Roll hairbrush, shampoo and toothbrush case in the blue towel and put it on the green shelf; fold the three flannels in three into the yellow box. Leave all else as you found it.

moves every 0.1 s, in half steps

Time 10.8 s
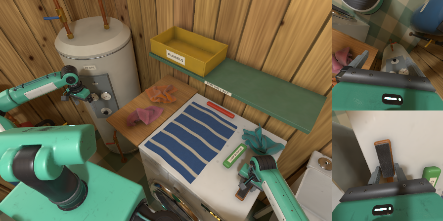C549 R583726326500600500427500569042e584656235 L383692426500600499409500542110e300650386

R498500499500500500497
hold
R500498497500500500497
hold
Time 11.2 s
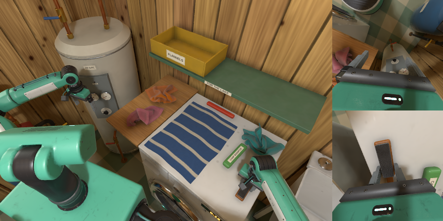C549 R583726326500600500427500569038e584656235 L383692426500600499409500542110e300650386

R498498499500500500497
hold
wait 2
R495472503500504500500
R490448512500510500500
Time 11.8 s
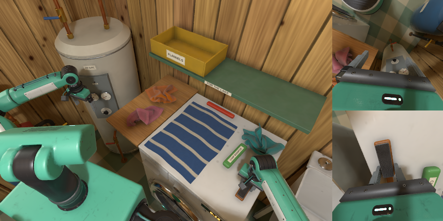C549 R583724327500600500428500570038e585656235 L383692426500600499409500542110e300650386

R481434523501518498500
R472436531500524500500
R464452540500530500500e514494546 Le503500500
R460474545500536500500e515496554
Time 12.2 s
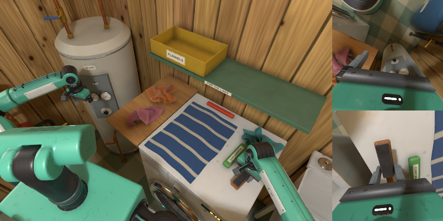C549 R577712333500600500442500581038e586655242 L383692426500600499409500542110e300650386

R458484551500536500500e516500562
R452488554500536500500e515500570
R449488559503536500500
R447490560503536500500
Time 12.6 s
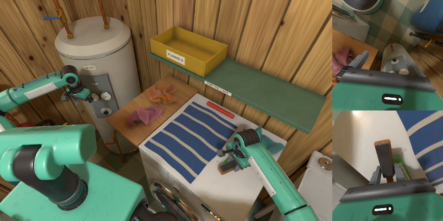C549 R567709346500600500466500594038e589655256 L383692426500600499409500542110e300650386

R446492562500536500500
R445492563500536500500 L500498497
R443494562500536500500
R444496560502536501500e496496583
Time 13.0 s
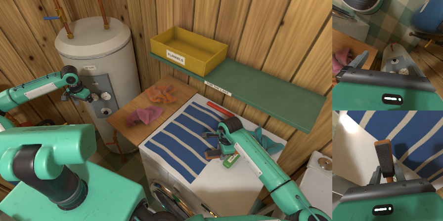C549 R555708360500600500493500600038e590656274 L383692426500600499409500542110e300650386

R443498559502536501500
R442498561501536498500
R438502563501536498500
R437506567502536501500
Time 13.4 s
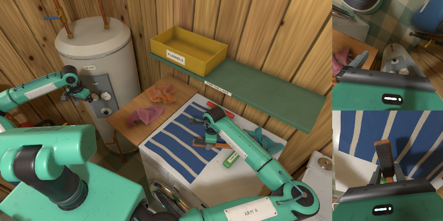C549 R542708374500600500521500598038e587656293 L383692426500600499409500542110e300650386

R435508566502536501500
R438510563500536500500
R440514559501536498500
R444518555503536500500e464504574
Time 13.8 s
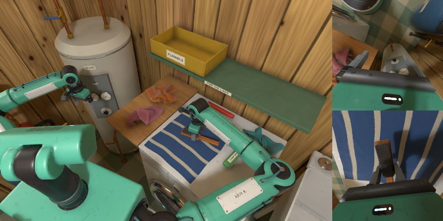C549 R528711388500600500547500588038e580658312 L383692426500600499409500542110e300650385

R449530546502532501500
R455542538502528501500
R470544524502520501500
R484536513501512498500
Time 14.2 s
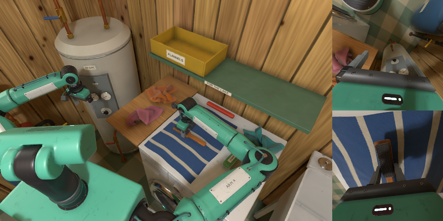C549 R518719397499600500564500576038e574661323 L383692426500600499409500542110e300650385

R495518503
R498504499
hold
hold
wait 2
